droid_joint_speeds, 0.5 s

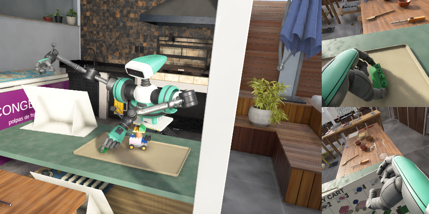R joints -15 108 54 68 136 -67 29, 580 -421 339, 20 80 -57, 97 -25 -1, 22, tips 16 21 106, 17 73 107, 6 44 74, -10 40 66, -22 39 59. L joints -50 131 56 102 63 -40 103, 656 153 22, 19 -47 -86, -92 -38 1, 38, tips 15 -11 124, 15 -83 125, 6 -44 68, -10 -40 60, -21 -40 54. Torso joints 150. Base. Camera 1533 996 568, -83 -49 -25, -53 85 7

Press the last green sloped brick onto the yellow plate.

[0.00, 0.00, 0.00, 0.00, 0.00, 0.00, 0.00, 0.76, 0.000, 0.000, 0.000, 0.000, 0.000, 0.000, 0.000, 0.000, 0.000, 0.000, 0.000, 0.000, 0.000, 0.000, 0.000, 0.13, 0.06, 0.04, 0.24, -0.17, -0.51, 0.64, 0.76, 0.000, 0.000, 0.000, 0.000, 0.000, 0.000, 0.000, -0.001, -0.006, -0.001, -0.003, -0.004, -0.001, -0.002, -0.005, 0.000, 0.000, 0.000, 0.000]
